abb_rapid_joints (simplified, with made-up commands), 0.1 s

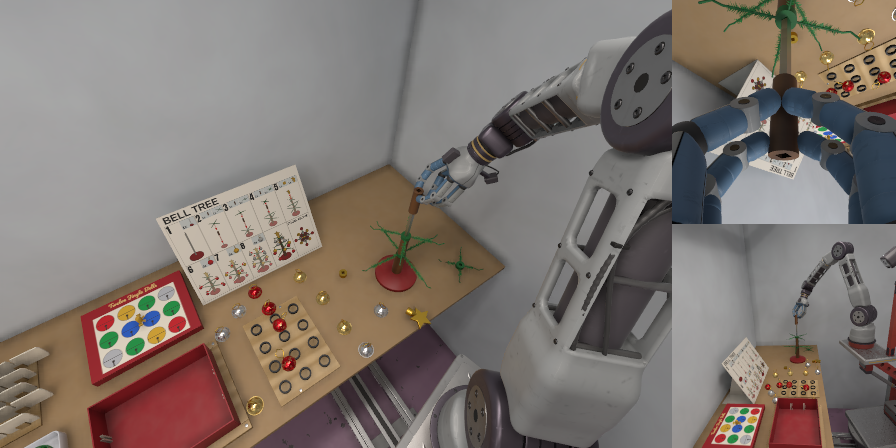R joints 58 19 114 37 57 148, 572 -329 371, 41 31 -86, -64 77 -3, 0, tips 18 -9 144, 18 7 143, -18 17 146, -18 -18 146. Torso joints 521. Base. Camera 360 223 939, 43 -46 -78, -73 -68 0
MoveAbsJ [58.2,18.5,113.7,37.3,57.1,148.1], v10, fine, tool0;
g_MoveTo 0.1;
Set_thumb [18.4,-9.3,143.8];
Set_index [18.4,6.8,142.9];
Set_middle [-18.4,16.6,145.8];
Set_ring [-18.4,-18.0,146.4];
Set_torso [520.8];
Set_base [0.0,0.0,0.0];

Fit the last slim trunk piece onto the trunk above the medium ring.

MoveAbsJ [58.2,19.5,114.4,37.9,55.8,147.0], v80, fine, tool0;
g_MoveTo 0.0;
Set_thumb [18.3,-8.8,143.5];
Set_index [18.4,6.2,142.3];
Set_middle [-18.4,5.9,141.8];
Set_ring [-18.4,-7.0,142.6];
